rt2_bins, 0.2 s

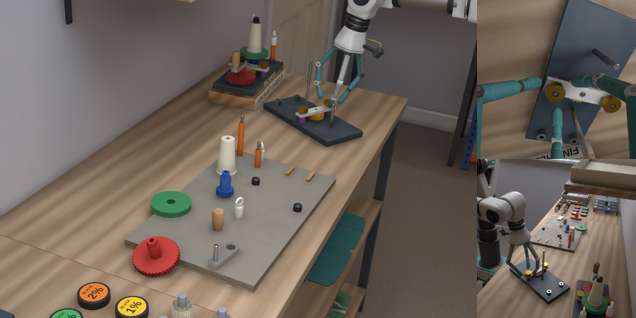R 617 -524 67, 17 8 -98, 60 78 16, 46, tips 0 -29 200, 26 14 200, -25 15 199. Base. Camera 55 1030 746, 42 -78 -47, -87 -50 6

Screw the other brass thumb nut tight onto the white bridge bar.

0 128 128 135 128 128 128 187 128 128 128 128 128 128 128 128 128 128 128 128
